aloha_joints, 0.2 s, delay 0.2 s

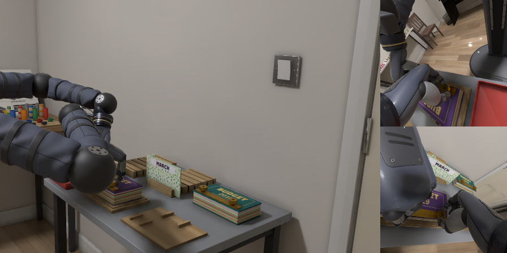R joints 68 38 -76 127 38 -102 89, 471 -112 77, 0 0 -100, 98 -17 0, 6, tips 15 32 123, 15 64 125, 6 43 71, -9 40 63, -21 39 57. L joints 86 27 -94 92 121 -68 -67, 450 6 77, -1 0 -100, 56 83 0, 8, tips 15 -31 124, 16 -64 124, 7 -43 73, -10 -40 64, -21 -39 58. Torso joints 603. Base. Camera 104 -1150 482, 50 84 -21, 86 -51 4
[1.505, 0.468, -1.635, 1.599, 2.105, -1.179, -1.175, 0.08, 0.015, -0.031, 0.124, 0.016, -0.064, 0.124, 0.007, -0.043, 0.073, -0.010, -0.040, 0.064, -0.021, -0.039, 0.058, 1.181, 0.661, -1.335, 2.219, 0.663, -1.772, 1.547, 0.06, 0.015, 0.032, 0.123, 0.015, 0.064, 0.125, 0.006, 0.043, 0.071, -0.009, 0.040, 0.063, -0.021, 0.039, 0.057, 0.603, 0.000, 0.000, 0.000]

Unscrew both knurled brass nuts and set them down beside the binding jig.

[1.668, 0.592, -1.850, 1.883, 1.801, -0.719, -0.366, 0.00, 0.019, -0.061, 0.111, 0.020, -0.037, 0.113, 0.007, -0.044, 0.068, -0.010, -0.040, 0.060, -0.020, -0.040, 0.054, 1.202, 0.867, -1.333, 2.213, 0.863, -1.250, 0.899, 0.00, 0.016, 0.042, 0.120, 0.017, 0.051, 0.121, 0.006, 0.044, 0.067, -0.010, 0.040, 0.059, -0.020, 0.041, 0.054, 0.603, 0.000, 0.000, 0.000]
